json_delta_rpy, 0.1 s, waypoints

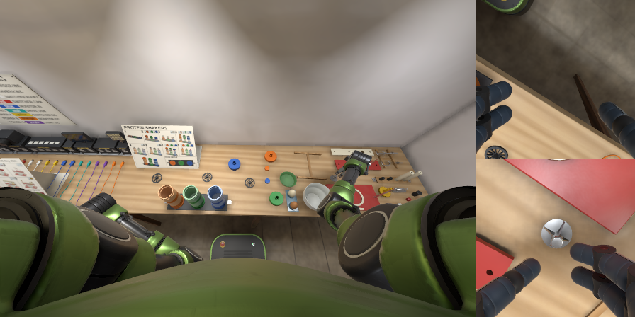R 514 -628 94, 0 0 -100, -60 80 0, 26, tips 0 -22 146, 12 21 146, -12 21 146. L 191 520 213, 0 0 -100, -48 88 0, 76, tips 0 47 146, 12 -46 147, -12 -46 147. Base. Camera 100 -1 968, 50 0 -86, 0 -100 0

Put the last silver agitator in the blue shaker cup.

{"right": {"position": {"x": -2.1, "y": -2.5, "z": -52.0}, "rotation": {"roll": -0.1, "pitch": -0.1, "yaw": 0.1}, "grip": 0.21, "thumb": {"thumb_x": 0.0, "thumb_y": -0.3, "thumb_z": 0.1}, "index": {"index_x": 0.0, "index_y": 0.3, "index_z": 0.1}, "middle": {"middle_x": 0.0, "middle_y": 0.3, "middle_z": 0.1}}, "left": {"position": {"x": 0.3, "y": -0.2, "z": 0.0}, "rotation": {"roll": 0.1, "pitch": 0.1, "yaw": -0.2}, "thumb": {"thumb_x": 0.0, "thumb_y": 0.2, "thumb_z": 0.0}, "index": {"index_x": 0.0, "index_y": -0.3, "index_z": 0.0}, "middle": {"middle_x": 0.0, "middle_y": -0.5, "middle_z": -0.1}}}
